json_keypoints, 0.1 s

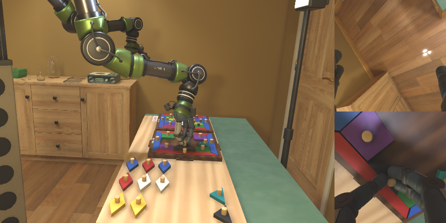R 398 -418 65, 10 2 -99, 98 19 11, 3, tips 0 -11 146, 12 5 146, -12 12 147. L 727 220 256, 48 0 -88, -88 0 -48, 126, tips 0 75 145, 12 -74 147, -12 -74 147. Base. Camera -350 -1049 427, 70 67 -25, 70 -71 4
{"right": {"points": [385.3, -420.9, 184.5, 386.7, -420.6, 64.0, 408.9, -416.4, 66.4], "thumb": [0.0, -11.2, 145.6], "index": [11.5, 5.4, 145.7], "middle": [-11.5, 11.9, 146.8]}, "left": {"points": [669.9, 220.4, 360.9, 663.0, 220.4, 220.6, 791.3, 220.4, 290.4], "thumb": [0.0, 75.2, 145.4], "index": [11.5, -74.1, 146.5], "middle": [-11.5, -74.1, 146.5]}, "base": [0.0, 0.0, 0.000]}

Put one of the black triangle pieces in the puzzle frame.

{"right": {"points": [383.1, -420.4, 182.7, 386.4, -421.2, 62.3, 405.9, -417.3, 64.5], "thumb": [0.0, -7.5, 144.1], "index": [11.5, 5.3, 145.6], "middle": [-11.5, 5.8, 145.0]}, "left": {"points": [669.6, 220.3, 361.1, 662.9, 220.3, 220.7, 791.2, 220.2, 290.6]}, "base": [-0.1, 0.0, 0.000]}
